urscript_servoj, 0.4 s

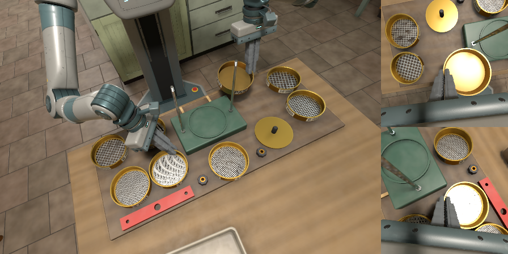R joints 41 23 -37 105 -128 96 -10, 630 -86 45, 21 37 -91, 87 -50 0, 4. L joints 52 50 -48 135 -109 111 74, 479 263 128, 17 0 -99, 6 -100 1, 4. Torso joints 678. Base. Camera 944 -65 644, -53 9 -84, 33 94 -10
servoj([0.7128, 0.3983, -0.6430, 1.8338, -2.2294, 1.6827, -0.1813]) # right
rq_move(247) # right
servoj([0.9133, 0.8717, -0.8316, 2.3562, -1.9096, 1.9385, 1.2856]) # left
rq_move(247) # left
set_torso([0.678])
set_base([0.000, 0.000, 0.0000])

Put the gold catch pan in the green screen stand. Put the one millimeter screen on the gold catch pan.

servoj([0.7132, 0.3986, -0.6435, 1.8363, -2.2309, 1.6837, -0.1803]) # right
rq_move(255) # right
servoj([1.1722, 0.6207, -1.2245, 2.3756, -1.9366, 1.9850, 1.9458]) # left
rq_move(255) # left
set_base([0.000, 0.000, 0.0002])
